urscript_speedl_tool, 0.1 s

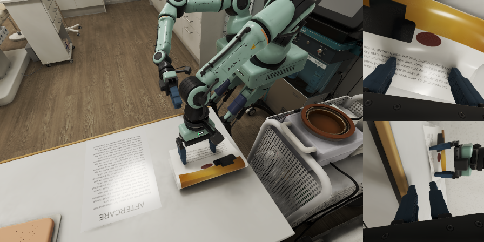R -29 488 534, 30 32 -90, 10 -95 -31, 24. L 38 513 322, 7 98 -17, -92 0 -39, 94. Camera 1308, -2 74 67, 100 3 0

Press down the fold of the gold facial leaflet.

speedl(in_tool([0.000, 0.000, 0.000, 0.00, 0.00, 0.00]), a=5) # right
rq_move(191) # right
speedl(in_tool([-0.176, -0.008, -0.031, -0.08, -0.06, 0.09]), a=5) # left
rq_move(0) # left
